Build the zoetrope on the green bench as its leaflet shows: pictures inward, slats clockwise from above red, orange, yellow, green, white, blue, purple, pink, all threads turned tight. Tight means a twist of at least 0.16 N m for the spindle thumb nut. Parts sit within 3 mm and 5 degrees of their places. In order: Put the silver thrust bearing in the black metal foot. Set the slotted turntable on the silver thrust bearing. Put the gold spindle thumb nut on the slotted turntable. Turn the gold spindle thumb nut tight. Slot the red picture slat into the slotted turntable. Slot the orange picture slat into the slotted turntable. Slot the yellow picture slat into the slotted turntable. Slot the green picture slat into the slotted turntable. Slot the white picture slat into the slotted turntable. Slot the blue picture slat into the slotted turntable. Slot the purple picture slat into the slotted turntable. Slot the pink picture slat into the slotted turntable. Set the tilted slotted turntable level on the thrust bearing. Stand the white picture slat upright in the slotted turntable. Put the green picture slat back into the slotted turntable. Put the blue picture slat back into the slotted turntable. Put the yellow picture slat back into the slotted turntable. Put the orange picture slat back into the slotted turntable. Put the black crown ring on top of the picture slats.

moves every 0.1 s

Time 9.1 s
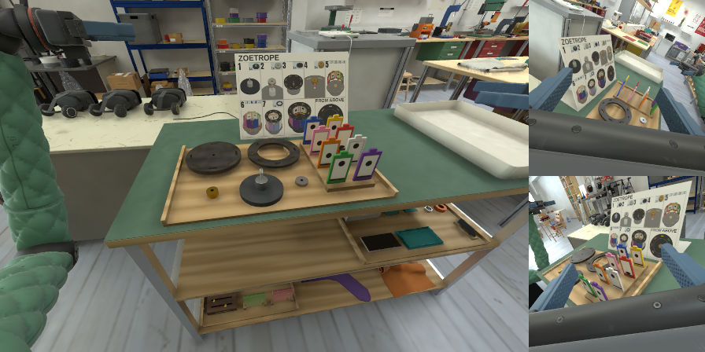C538 R607529360422507562562505578110e684607237 L431506382587507549549487414110e361620320 E499538

R499498499 L499499499
R499497499 L499498499
R499495498e501494501 L499495499e502498501
R499491498e501491501 L498492498e502494500
R499487498e501486501 L498488498e502490500
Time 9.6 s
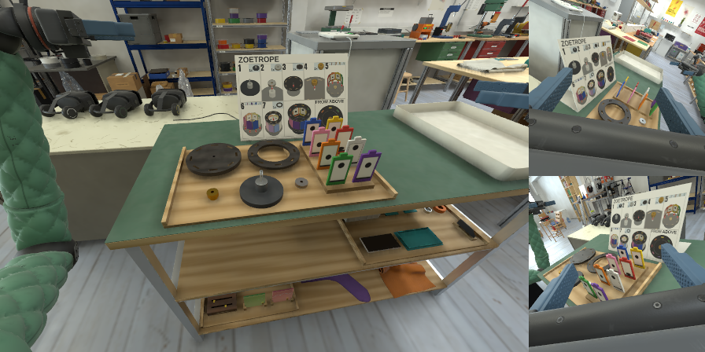C538 R607529360422507562562505578110e684607237 L431506382587507549549487414110e361620320 E499538

R498484499e501483501 L499485498e501487500
R498481499e501480501 L499481499e502483500
R499478499e501477501 L499479499e502481500
R499475499e502474502 L499476499e502478501
R499471499e503471503 L499471499e501475503
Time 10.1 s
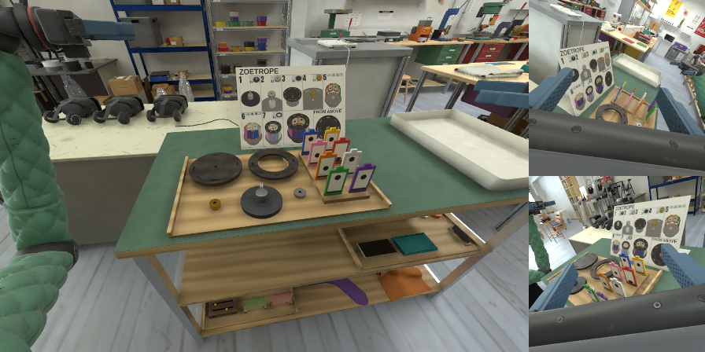C538 R607528360422507562562505578110e684607237 L431506382587507549549487414110e361621320 E499538

R499472498e502472503 L498472498e501475503
R499474498e502474502 L498475498e501477501
R499475498e502474502 L499476499e501478501
R499478499e501476501 L499478499e502481501
R499477499e501476501 L499478499e502480501
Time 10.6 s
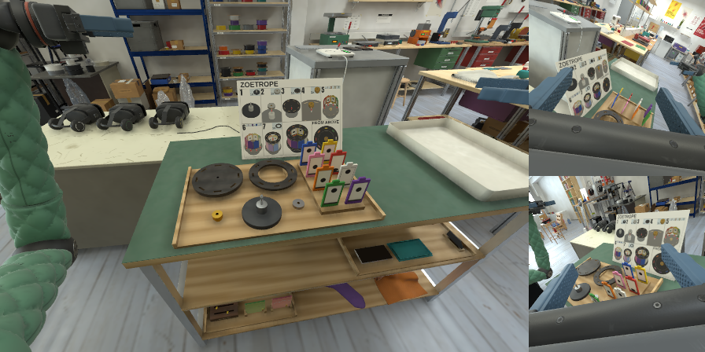C538 R607527360422507562562505578110e685606237 L431504382587507549549487414110e360619320 E499538

R499477499e501476502 L499478498e502480500
R498476498e501475502 L499476498e502479501
R498478498e501476501 L498477498e502480500
R499476498e501475501 L498477499e502479501
R499476499e501475502 L498478499e502480500
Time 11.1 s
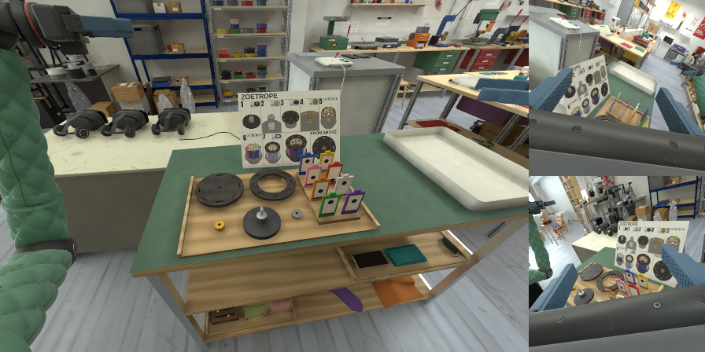C538 R607527360422507562562505578110e684607237 L431504382587507549549487414110e360620320 E499538

R499475499e502474502 L499476499e502479501
R499477499e501475501 L499477498e502479501
R499476498e502474501 L499476498e502479501
R498477498e501475502 L499477498e502480501
R498477498e501476502 L498478499e502480501
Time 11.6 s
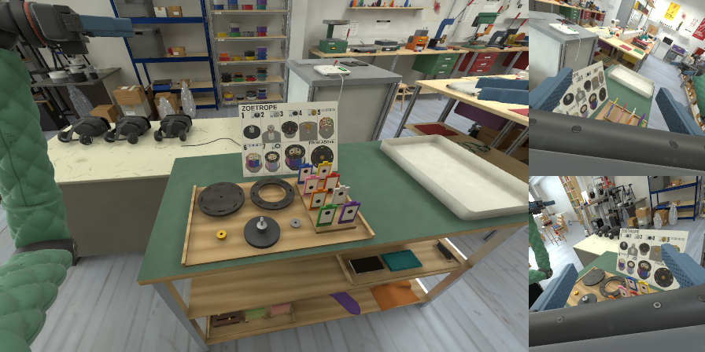C538 R607527360422507562562505578110e684606237 L431504382587507549549487414110e360619320 E499538

R499477498e501476502 L498478499e502481500
R499476499e502475502 L499477499e502480501
R499477499e502475502 L499477498e502479501
R499478498e501476501 L498479498e502481500
R499477498e501475501 L498478498e502480500
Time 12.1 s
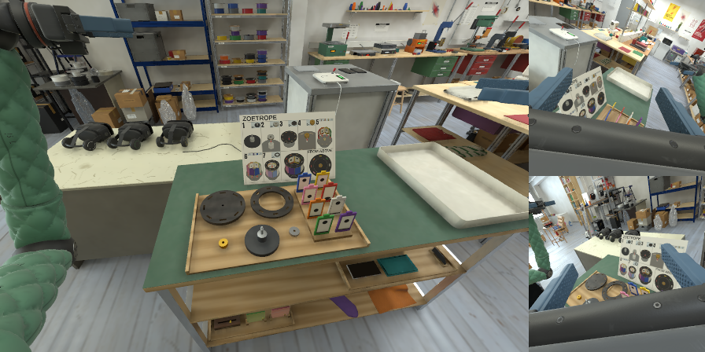C538 R607527360422507562562505578110e684607237 L431505382587507549549487414110e360620320 E499538

R498475498e502473502 L499475498e502478501
R498477498e501475502 L499477498e502480501
R499477498e501475502 L498478499e502480501
R499477499e501475502 L498478499e502480501
R499475499e502473502 L499476499e502478502
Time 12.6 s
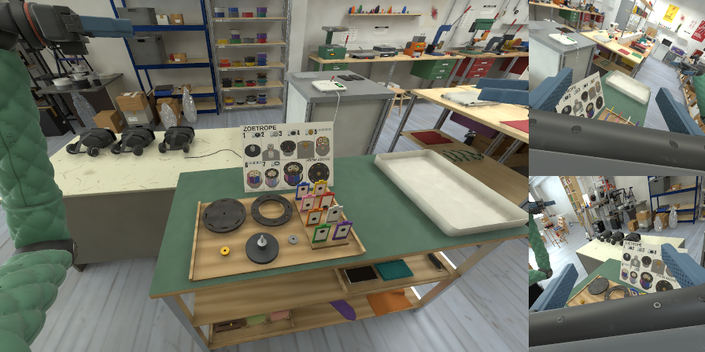C538 R607527360422507562562505578110e684607237 L431504382587507549549487414110e360620320 E499538

R498476498e502474502 L499477498e502480501
R498478498e501476502 L498478498e502481501
R498479498e501477502 L498479498e502481501
R499477498e501475502 L498478499e503480501
R499476498e502474502 L499477498e503479501
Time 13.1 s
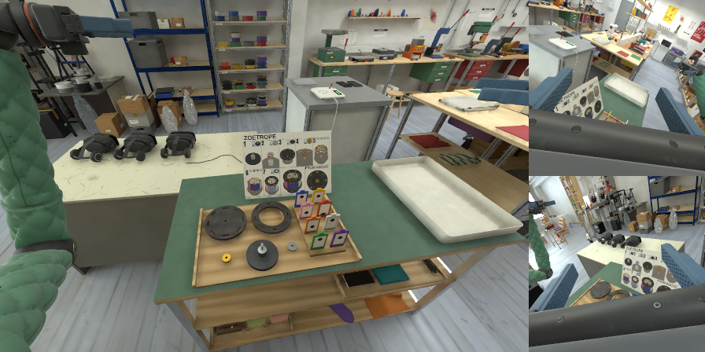C538 R607527359422507562562505578110e684607237 L431505382587507549549487414110e360620320 E499538

R499476499e502474502 L499476498e502479501
R499476499e502474502 L499477498e502479501
R498479498e501476501 L498480499e503482500
R498482498e500479500 L498482498e503484498
R498485498e500482501 L498485498e503487498
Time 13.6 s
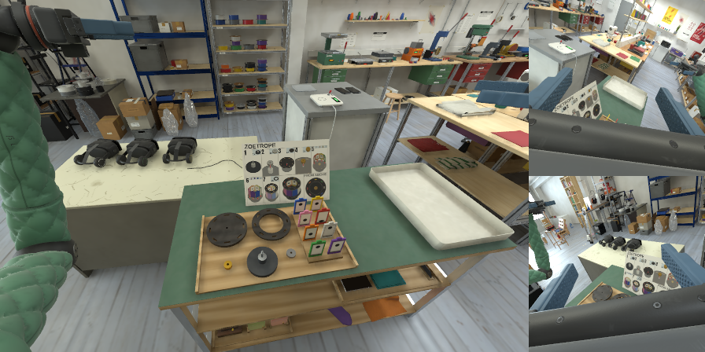C538 R607529359422507562562505578110e684608236 L431506381587507549549487414110e360620319 E499538

R499489498e501486502 L498489498e503491500
R499493498e502490502 L498493499e503496502
R499496499 Le502499502
hold
hold
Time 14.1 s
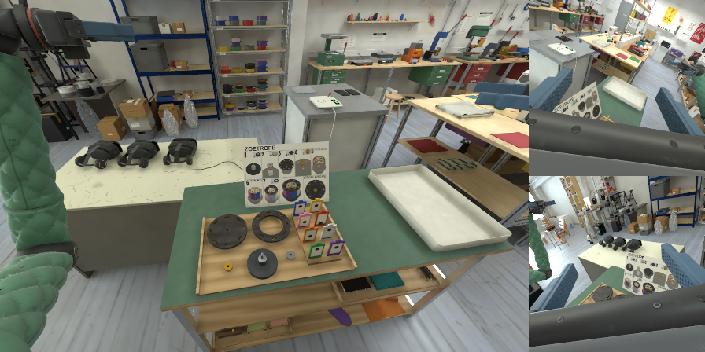C538 R607529360422507562562505578110e684607236 L431506382587507549549487414110e360620319 E499538

hold
hold
B497496502
B490487507
B482476513
L504496494 B475465519
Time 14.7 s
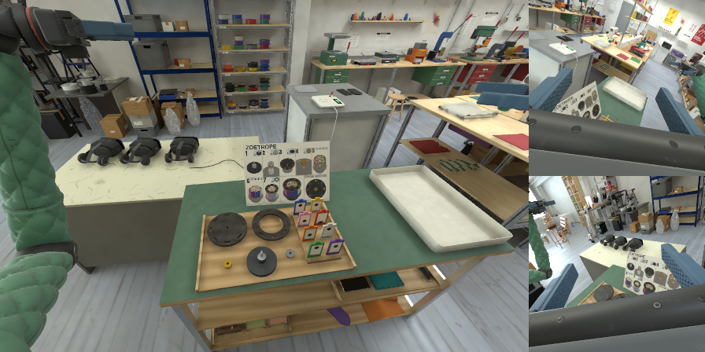C538 R607529359422507562562505578110e686607234 L431507381587507549549486414110e362620317 E499538

B469457523
B466452526
B466453525
B468455524
B473462520
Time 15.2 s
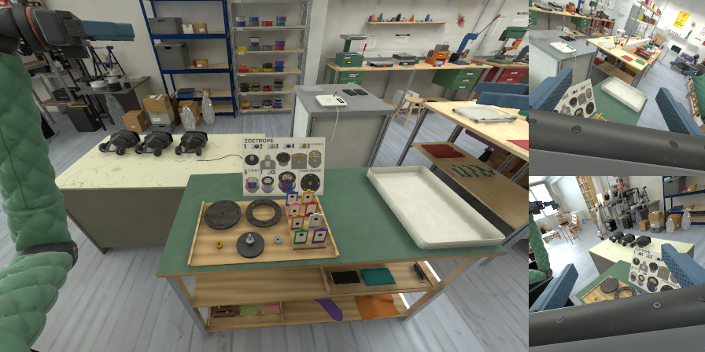C538 R607529360422506562562505578110e682607237 L431505381587507549549487414110e359620320 E499538

B479470516
B488483509
hold
hold
hold
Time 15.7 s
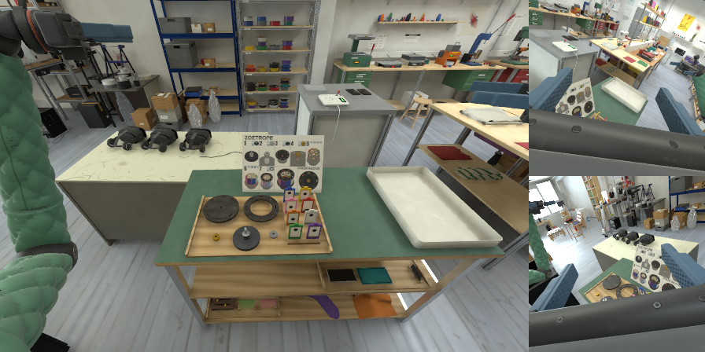C538 R605529361422507562562505578110e684605237 L430506383587507549549487414110e359620319 E499538

hold
hold
hold
hold
hold
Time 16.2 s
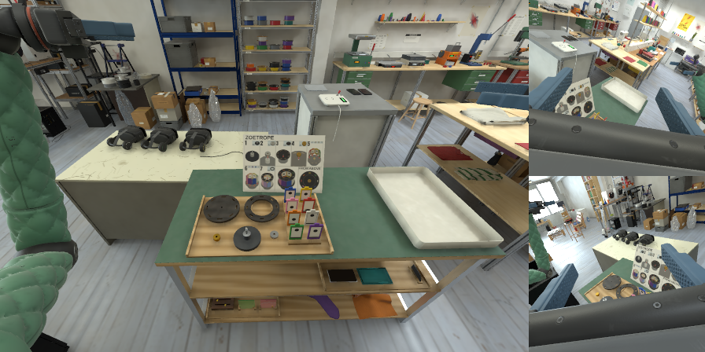C538 R607529359422507562562505578110e683607236 L432506381587507549549487414110e360620319 E499538

hold
hold
L498499498 E500501
E502513
E505530
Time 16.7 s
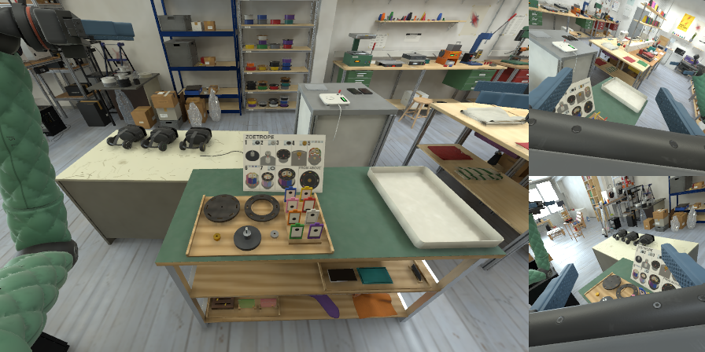C538 R607529359422507562562505578110e684607236 L431506381587507549549487414110e361620319 E499539

E507542
E506536
hold
hold
hold
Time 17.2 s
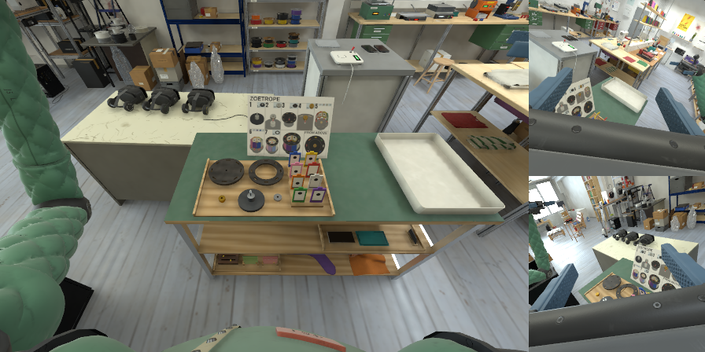C547 R610526359423507564564505576110e684604233 L435503385588507547547487413110e363617325 E500548

hold
hold
hold
R495508502498499497500 L504509498499499502460
R489519508496499494500 L511520498498498505460
R482532514493498491500 L520534499496497508460
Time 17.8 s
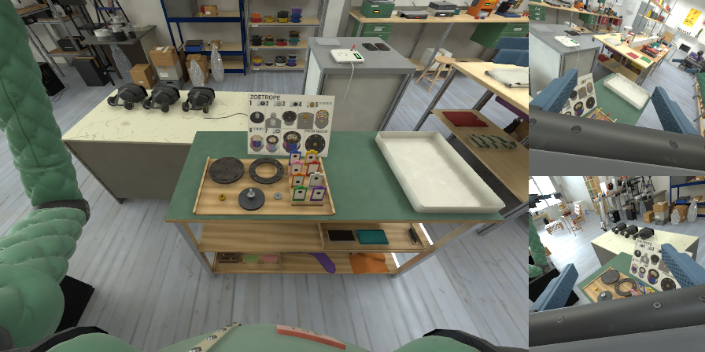C547 R608531361423513563564505577110e685601233 L439508385587512548549487414087e362618323 E500548

R478541518491497488500 L525543498495497509460e499512489
R476548521489497486500 L529551498494496511478e500514489
R476548521489497485500 L529550498494496511500e500511490
R478543518490497487500 L526545497495497510500e499508492
R481535515492497488500 L520538497495497509500e500506495
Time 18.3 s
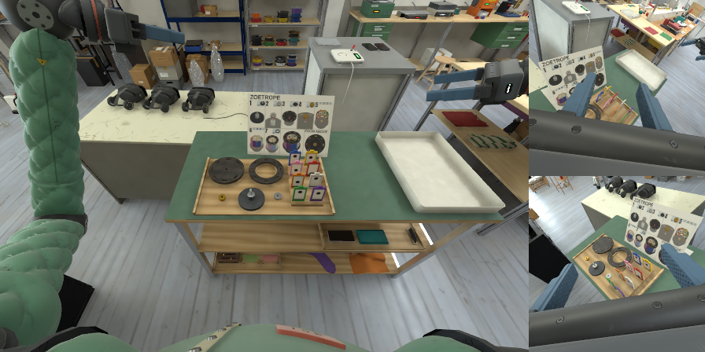C547 R596555372426541553560505580110e692577237 L454533385580532551557489418054e360623317 E500548

R483532513493498489500 L518534497496497508500
R486527511494498491500 L516528497496497507500
R488525509495498492500 L515527497496498506500
R489523508495499492500 L514525498496498505500
R488524509495499491500 L515526498497498505500
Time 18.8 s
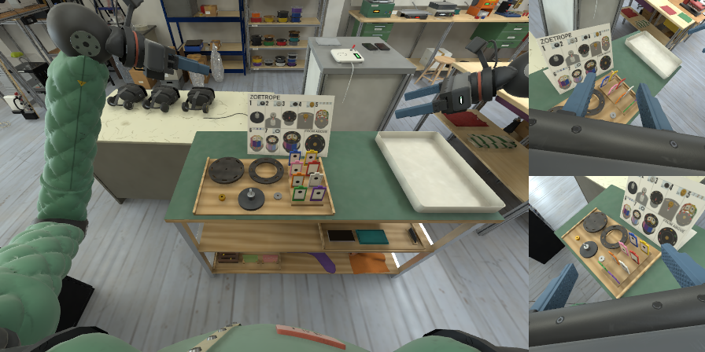C547 R589570379432558546558504581110e694538245 L463549385573545552562490422054e360625315 E500548

R485529511494498490500 L517531498496498507500
R483534514494497489500 L520536498495497508500e510506504
R481540517493497488500 L524541498494496509500e514508505
R480545518492497487500 L527546497493496510500e516509506
R480548518493497486500 L528549497493496511500e517509506
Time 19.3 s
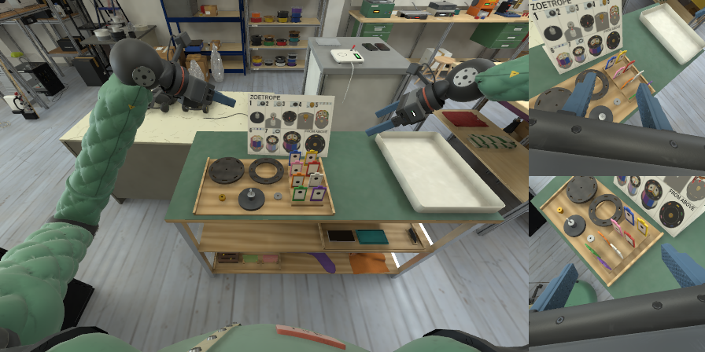C547 R581591388444576534554502584110e681501271 L475571384561561550568492427054e365628316 E500548

R481549516494498487500 L528550496493496510500e519510507
R482550515494498489500 L528549495493496510500e521510508
R483552514495498490500 L529550494492496510500e524511509
R485550513496499491500 L529549495492496510500e525511508
R487549512497499492500 L528551496493496510500e525513505
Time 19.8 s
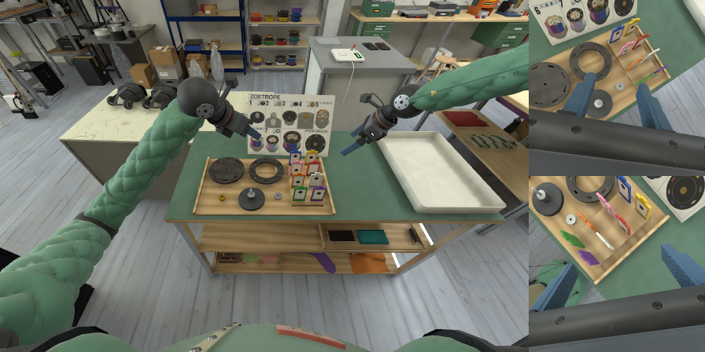C547 R572619396459588524551501586110e659488303 L491598382545577545574496433054e375634319 E500548

R488543510497499494500 L527551496493497509500
R491532507498499496500 L525552496493497508500
R494518503500499497500 L525551496494497507500
R498506500 L524552495495497506500
L522551495496498505500e521518493
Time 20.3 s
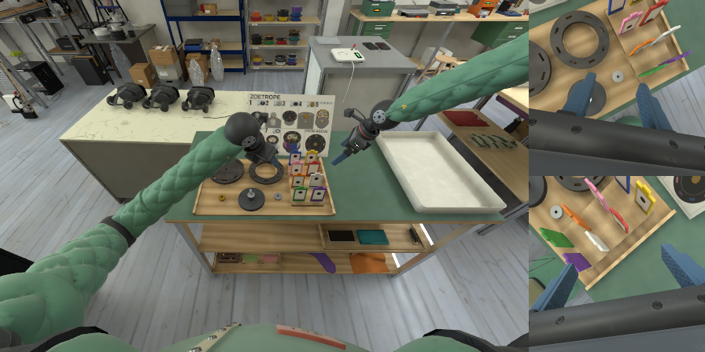C547 R570631399463590521550500587110e646489318 L505626381532587538578499437054e387641318 E500548

L520550496496498505500
R498498499 L518544498496498504500
L513533499497498503500
L508520499
L502507499
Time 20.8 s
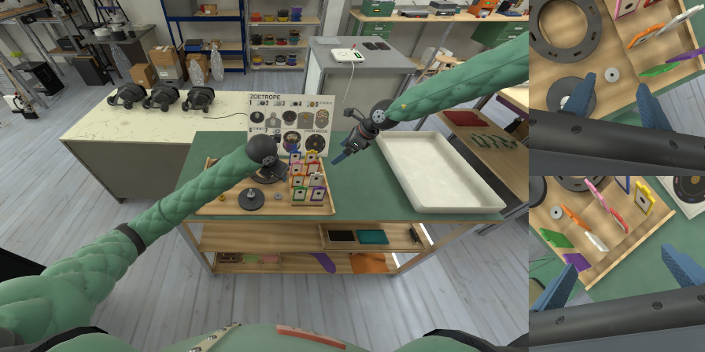C547 R569631399463590522550500587110e646489319 L512644381526590534580500440054e393648316 E500548

L499501498500500500500
hold
hold
hold
hold
R499497498 L499497499
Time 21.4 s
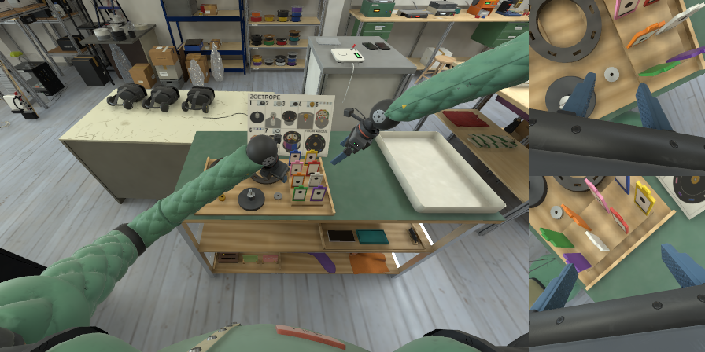C547 R569631399463590522550500587110e646489319 L512644381526590534580500440054e393648316 E500548

L499497498
hold
R498498498
hold
L499499499
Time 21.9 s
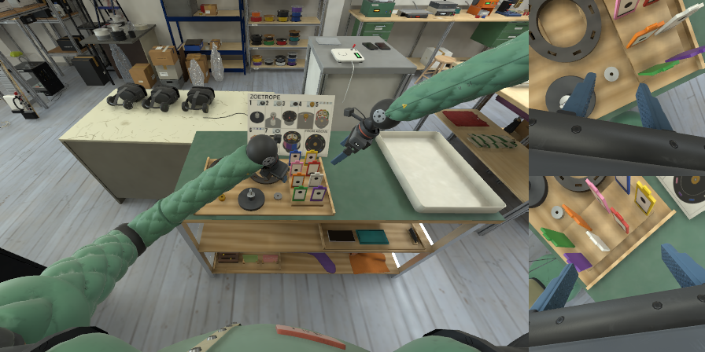C547 R569631399463590522550500587110e646489319 L512643380526590534580500440054e394648316 E500548

L498507498
L497516497
L495529496
L494539495
L496544498e497512481
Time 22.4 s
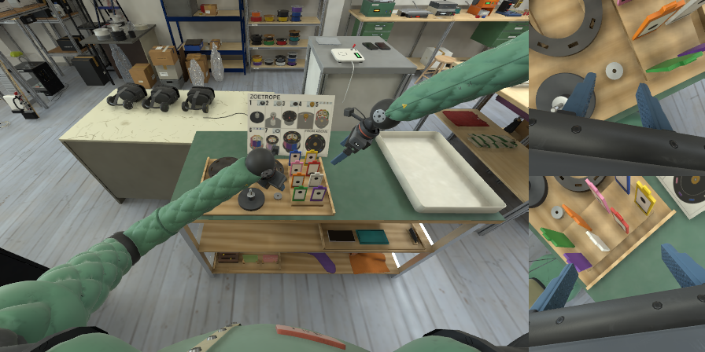C547 R569631399463590522550500587110e646489319 L510657379526590534580500440054e390651310 E500548

L500543502e502512484
L503532505500500500500
L504522505
L502510503
hold
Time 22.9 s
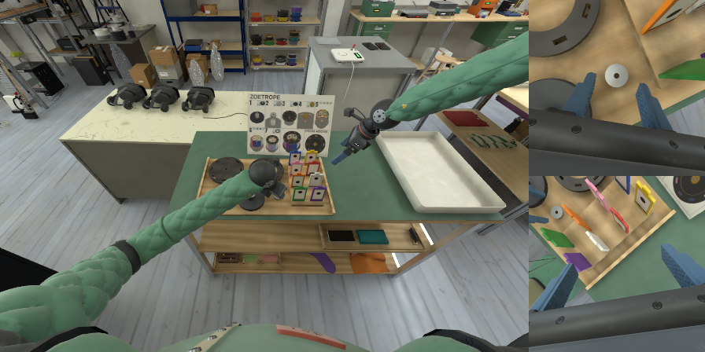C547 R569631399463590522550500587110e646489319 L512671381526590534580500440054e391655305 E500548

hold
R498498498
L499499499
hold
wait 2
L499499499
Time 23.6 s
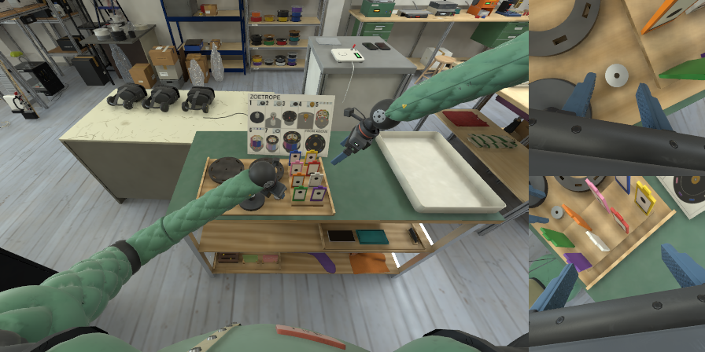C547 R569631399463590522550500587110e646489319 L512671382526590534580500440054e391655305 E500548

L499499499
hold
hold
L502508502500499500497
L505517506
L506520507
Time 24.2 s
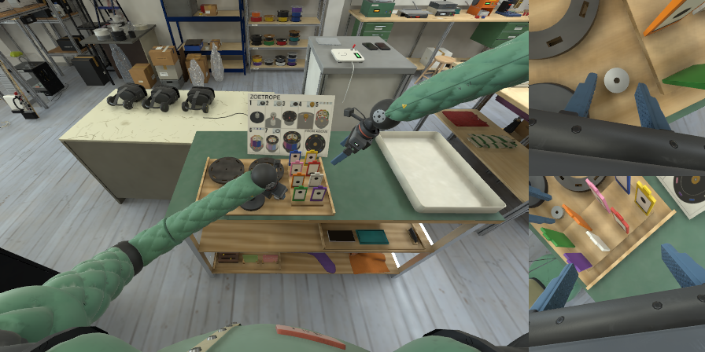C547 R569631399463590522550500587110e646489319 L514675383525591534580500440051e392655305 E500548

L505517506
L502511503
L500503500
hold
hold
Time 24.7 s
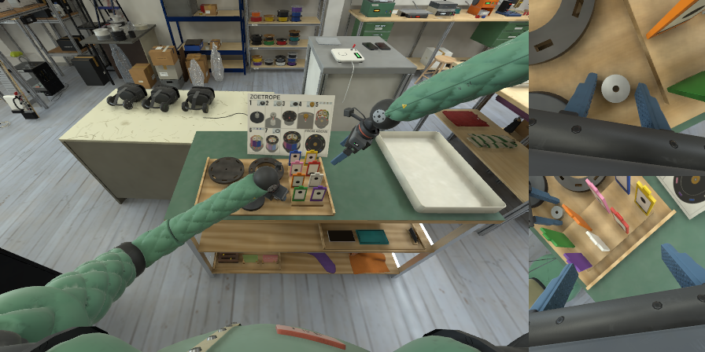C547 R569631399463590522550500587110e646489319 L515679385525590534580500440051e394656304 E500548

hold
hold
hold
L499498499
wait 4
L498499500500500500460
L498499500500500500460
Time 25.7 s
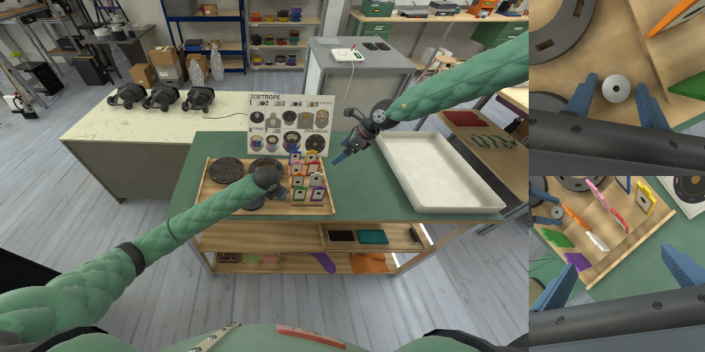C547 R569631399463590522550500587110e646489319 L514679385525591534580500440040e394656304 E500548

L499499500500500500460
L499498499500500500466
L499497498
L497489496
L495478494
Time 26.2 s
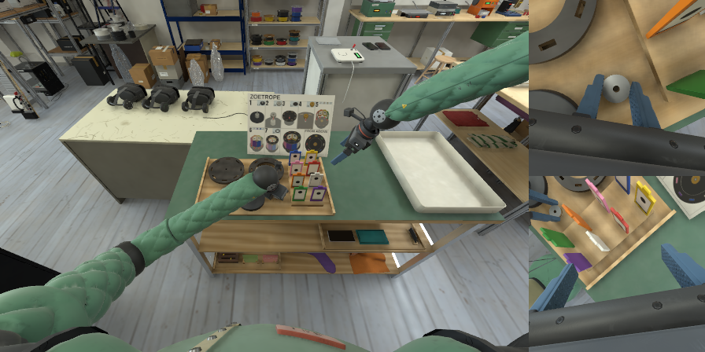C547 R569631399463590522550500587110e646489319 L514677384525591534580500440034e393656304 E500548

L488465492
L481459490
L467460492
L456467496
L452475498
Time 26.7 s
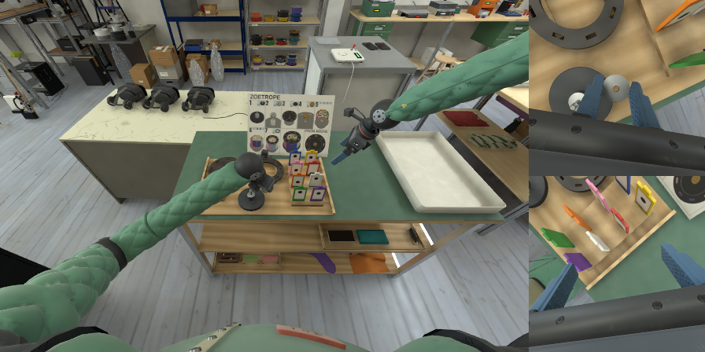C547 R569631399463590522550500587110e646489319 L499659381525590534580500440023e382650305 E500548

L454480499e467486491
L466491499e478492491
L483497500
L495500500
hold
